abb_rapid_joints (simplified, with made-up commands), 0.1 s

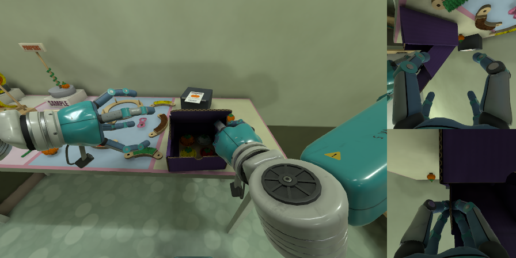R joints 58 26 -104 118 -19 -101 69, 406 -76 887, 94 9 -34, 19 70 69, 3, tips 0 -9 122, 6 0 122, 0 7 122, -9 0 122. L joints 80 54 -131 126 -55 -57 86, 403 128 923, 64 -71 -30, 44 66 -62, 106, tips 0 58 123, 59 0 123, 0 -61 122, -58 0 123. Torso joints 493. Base. Head 0 40. Camera 161 0 1096, 76 0 -64, 0 -100 0
T_ROB_R: MoveAbsJ [58.0,26.2,-104.1,118.0,-19.3,-101.5,69.4], v10, fine, tool0;
T_ROB_R: g_MoveTo 3.0;
T_ROB_R: Set_thumb [0.0,-9.4,121.6];
T_ROB_R: Set_index [5.9,0.0,122.1];
T_ROB_R: Set_middle [0.0,7.0,121.9];
T_ROB_R: Set_ring [-8.6,0.0,121.9];
T_ROB_L: MoveAbsJ [80.2,53.8,-131.1,125.6,-55.2,-56.7,85.5], v10, fine, tool0;
T_ROB_L: g_MoveTo 105.6;
T_ROB_L: Set_thumb [0.0,58.0,123.2];
T_ROB_L: Set_index [58.8,0.0,122.8];
T_ROB_L: Set_middle [0.0,-61.0,122.5];
T_ROB_L: Set_ring [-58.1,0.0,123.2];
Set_torso [492.7];
Set_base [0.0,0.0,0.0];
Set_head [0.1,40.1];

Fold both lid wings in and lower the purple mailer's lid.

T_ROB_R: MoveAbsJ [58.1,26.4,-104.0,118.0,-19.1,-101.4,69.3], v30, fine, tool0;
T_ROB_R: g_MoveTo 0.0;
T_ROB_R: Set_thumb [0.0,0.6,115.6];
T_ROB_R: Set_index [-11.6,0.0,110.1];
T_ROB_R: Set_middle [0.0,-9.8,111.1];
T_ROB_R: Set_ring [8.6,0.0,111.2];
T_ROB_L: MoveAbsJ [81.9,57.5,-128.6,120.9,-64.2,-44.5,89.1], v200, fine, tool0;
T_ROB_L: g_MoveTo 103.3;
T_ROB_L: Set_thumb [0.0,58.1,123.1];
T_ROB_L: Set_index [58.0,0.0,122.9];
T_ROB_L: Set_middle [0.0,-58.2,122.7];
T_ROB_L: Set_ring [-58.4,0.0,123.1];
Set_torso [490.9];
Set_base [-0.1,0.0,0.0];
Set_head [0.1,40.0];
